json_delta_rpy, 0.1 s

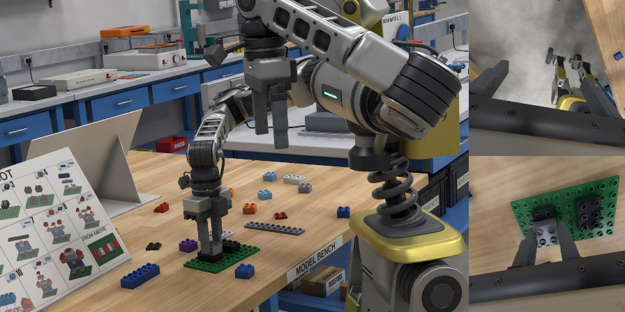R 349 -182 44, 0 0 -100, -78 -63 0, 30. L 310 290 380, 0 0 -100, 0 -100 0, 110. Base. Camera 593 1448 628, -18 -96 -23, -97 21 -8

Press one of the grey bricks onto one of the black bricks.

{"right": {"grip": 0.01}}
